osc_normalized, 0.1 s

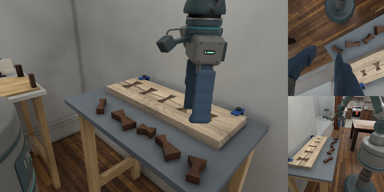R 516 -178 217, 0 0 -100, 48 88 0, 55. Base. Camera 248 -459 405, 43 80 -41, 89 -46 2

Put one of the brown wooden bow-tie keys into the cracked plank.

[0.021, -0.010, -0.056, 0.000, 0.000, -0.226, 0.02, 0.000, 0.000, 0.000]
